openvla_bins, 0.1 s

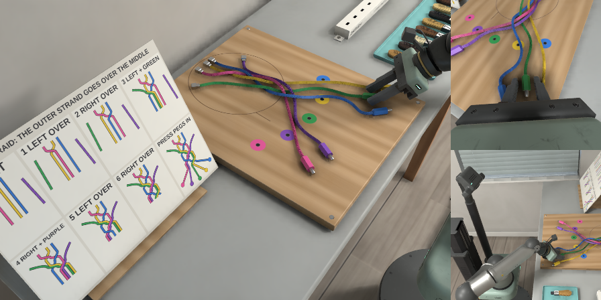R 349 -132 1096, -68 41 60, 13 -74 66, 34. Camera 751, 0 -66 -75

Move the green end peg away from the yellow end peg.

128 128 128 128 128 128 0
